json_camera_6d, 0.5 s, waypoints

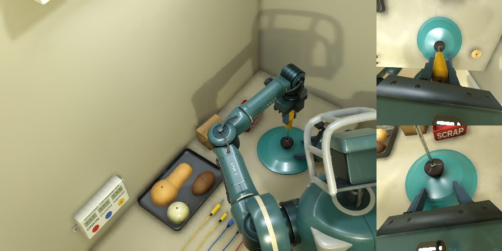R 413 86 1805, -58 16 80, 49 -72 50, 64. L 347 -27 1698, 11 61 79, 76 -56 33, 27. Base. Camera 1552, -11 -61 -78
{"right": {"position": [0.413, 0.086, 1.805], "rotation": [-0.652, -0.676, -0.342, 0.485, -0.719, 0.497], "gripper": 0.064}, "left": {"position": [0.347, -0.027, 1.698], "rotation": [-0.643, -0.558, 0.525, 0.758, -0.564, 0.328], "gripper": 0.027}, "base": [0.000, 0.000, 0.000]}

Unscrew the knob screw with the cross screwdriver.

{"right": {"position": [0.413, 0.090, 1.810], "rotation": [-0.660, -0.676, -0.329, 0.486, -0.717, 0.500], "gripper": 0.064}, "left": {"position": [0.348, -0.028, 1.702], "rotation": [-0.972, 0.232, -0.042, -0.207, -0.757, 0.619], "gripper": 0.000}, "base": [0.000, 0.000, 0.000]}
